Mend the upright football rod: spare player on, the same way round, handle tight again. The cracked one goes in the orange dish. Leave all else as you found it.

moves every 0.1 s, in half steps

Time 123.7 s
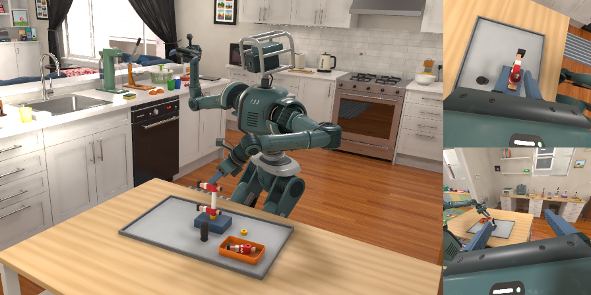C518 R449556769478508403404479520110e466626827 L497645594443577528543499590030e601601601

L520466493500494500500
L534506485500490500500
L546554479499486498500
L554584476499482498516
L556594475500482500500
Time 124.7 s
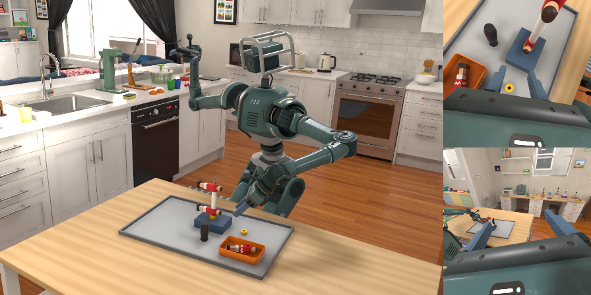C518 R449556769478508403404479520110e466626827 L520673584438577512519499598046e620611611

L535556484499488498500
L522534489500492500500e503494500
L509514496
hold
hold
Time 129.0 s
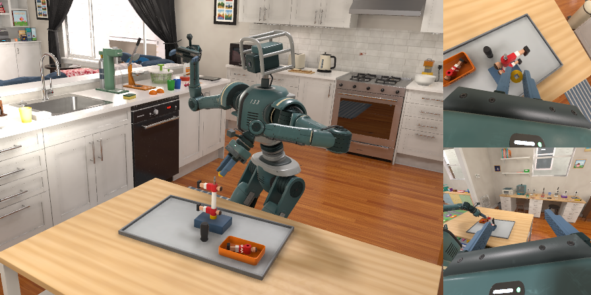C518 R449556769478508403404479520110e466626827 L502641604441577477464500593025e611606605

L463458507500486500500
L482480503501492502500
L493494500
hold
hold
hold
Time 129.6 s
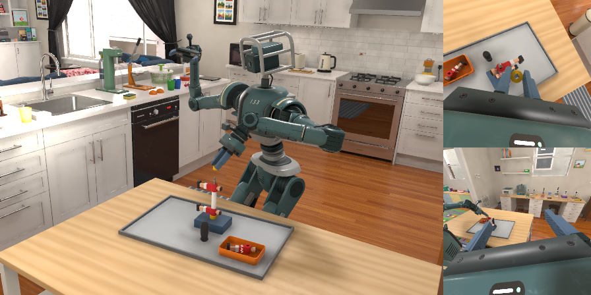C518 R449556769478508403404479520110e466626827 L498637604442577474459500591025e604604602

hold
L503502500
hold
L502502499
hold
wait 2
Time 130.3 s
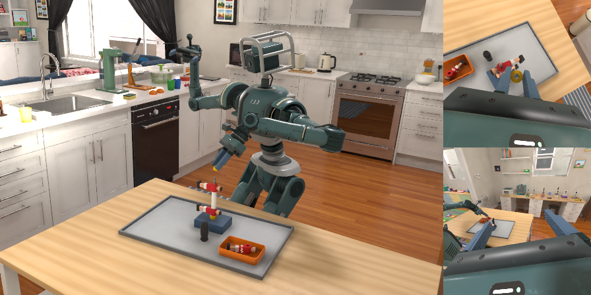C518 R449556769478508403404479520110e466626827 L498638604442577474459500591025e604604602

L498500484
L495500466
L493500449
L492502441
L495512459
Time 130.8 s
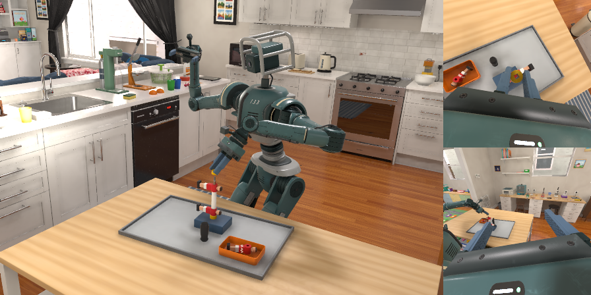C518 R449556769478508403404479520110e466626827 L497638594442577475459499591025e604604602

L498524484
L500526497
L500522500
L500512500
hold
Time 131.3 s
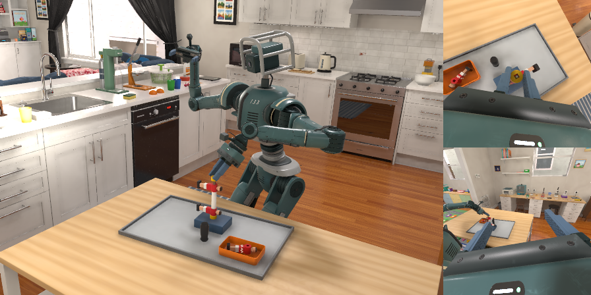C518 R449556769478508403404479520110e466626827 L497643593442577474459500591025e604605602

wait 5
L498498501
hold
hold
hold
L502502499
L502504499
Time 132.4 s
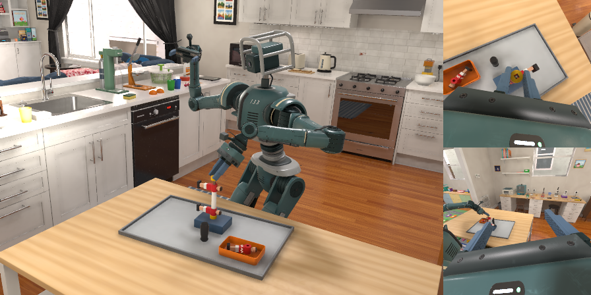C518 R449556769478508403404479520110e466626827 L497643593442577474459500591025e604605602

L502506499
L500506500
L500506500
L500506500
L500506500
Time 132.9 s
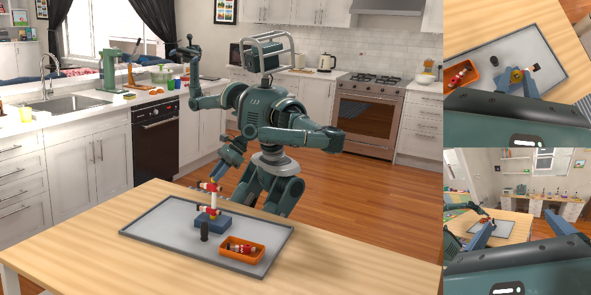C518 R449556769478508403404479520110e466626827 L497645593442577474459499591025e605605602

L500506500
L500506500
hold
hold
hold
L500506500
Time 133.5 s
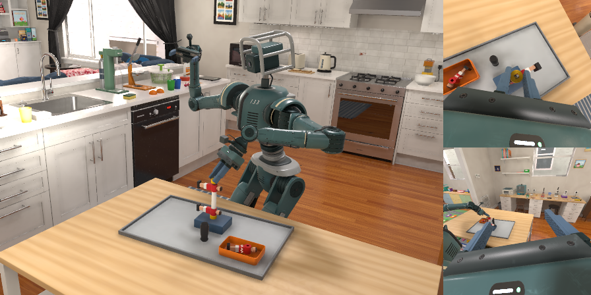C518 R449556769478508403404479520110e466626827 L497646593442577474459499591025e605605602

L500512500
hold
hold
hold
L500500500500500500510
